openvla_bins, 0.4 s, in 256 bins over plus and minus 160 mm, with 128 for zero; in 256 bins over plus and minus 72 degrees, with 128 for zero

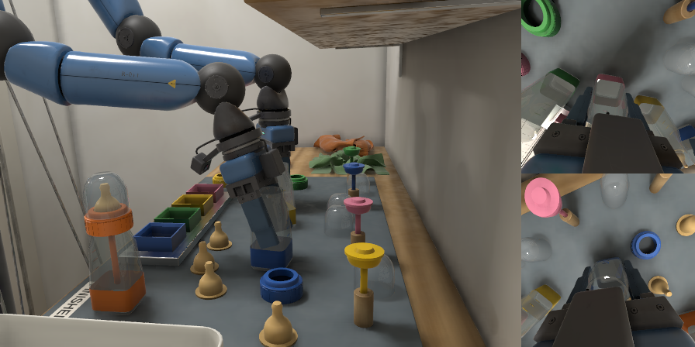R 21 85 654, 36 93 11, -35 24 -91, 57. L 33 19 919, 4 97 24, 34 22 -92, 56. Base. Camera 306, -5 -97 -24

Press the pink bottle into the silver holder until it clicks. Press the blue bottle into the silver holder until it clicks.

128 126 127 128 128 128 135 117 103 124 128 132 129 137 128 128 128
